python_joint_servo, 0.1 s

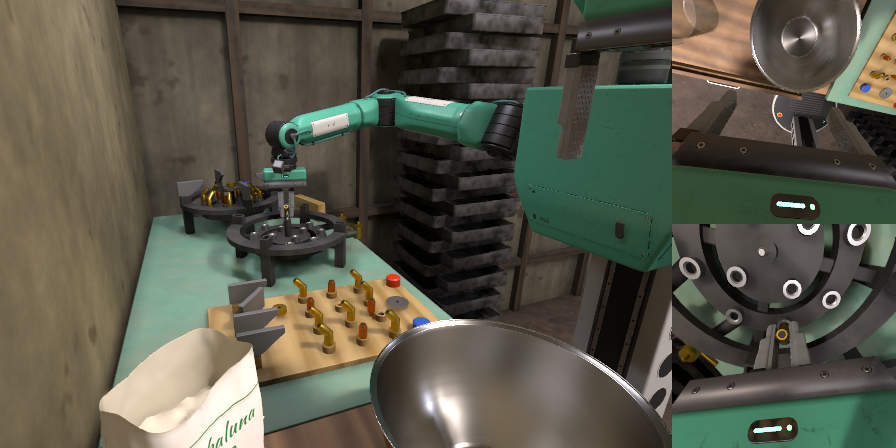R joints 115 74 -123 93 -84 81 -58, 548 -542 111, 0 0 -100, 97 -25 0, 14. L joints 137 51 -112 105 122 -98 50, 507 277 377, 0 0 -100, 0 -100 0, 110. Torso joints 571. Base. Camera 828 445 420, -38 -87 -32, -92 40 0
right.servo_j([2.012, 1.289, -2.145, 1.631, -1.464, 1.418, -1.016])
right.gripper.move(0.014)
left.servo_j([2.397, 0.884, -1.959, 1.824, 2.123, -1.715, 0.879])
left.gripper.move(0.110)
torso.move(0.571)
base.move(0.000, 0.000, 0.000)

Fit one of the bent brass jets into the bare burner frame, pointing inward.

right.servo_j([2.007, 1.288, -2.145, 1.629, -1.465, 1.413, -1.017])
right.gripper.move(0.000)
base.move(0.000, 0.000, 0.001)
